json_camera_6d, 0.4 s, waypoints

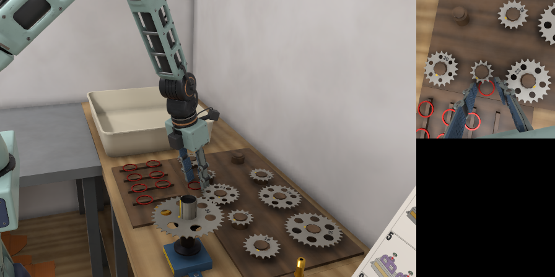R -31 106 1092, 14 82 56, 72 31 -63, 47. Base. Camera 574, 3 -91 -41
{"arm": {"position": [-0.031, 0.106, 1.092], "rotation": [0.684, -0.486, 0.544, 0.716, 0.306, -0.627], "gripper": 0.047}, "base": [0.000, 0.000, 0.000]}

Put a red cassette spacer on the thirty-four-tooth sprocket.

{"arm": {"position": [-0.031, 0.108, 1.093], "rotation": [0.684, -0.486, 0.544, 0.716, 0.306, -0.627], "gripper": 0.035}, "base": [0.000, 0.000, 0.000]}
